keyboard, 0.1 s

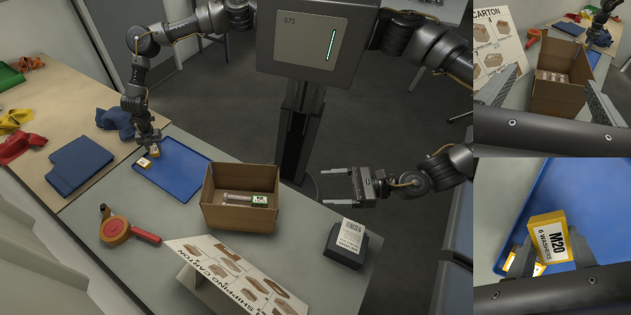R -439 895 784, 0 100 0, 99 0 16, 41. L 235 620 380, -95 26 15, 16 0 99, 90. Base. Camera 941, -3 78 63, 100 4 0

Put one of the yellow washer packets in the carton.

R> d4 r21 s10 q1 j1 x10
